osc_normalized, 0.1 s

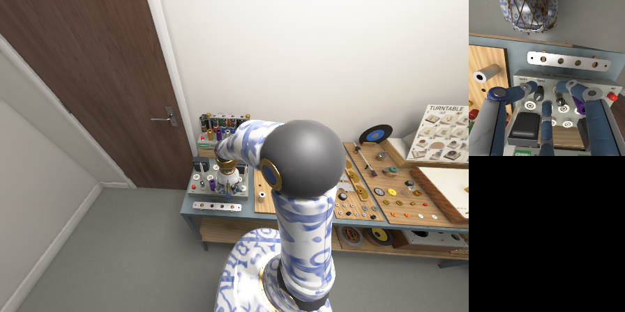R 373 198 1001, 3 -1 -100, 41 91 0, 37, tips 0 -26 146, 22 13 146, -23 13 146. Base. Head 3 48. Camera 19 155 1613, 67 4 -74, 5 -100 0

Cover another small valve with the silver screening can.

[-0.011, -0.138, -0.024, 0.003, 0.017, 0.013, 0.46, 0.000, 0.000, 0.000, 0.000, 0.000, 0.000, 0.000, 0.000, 0.000, 0.000, 0.000, 0.000, 0.000, 0.000]
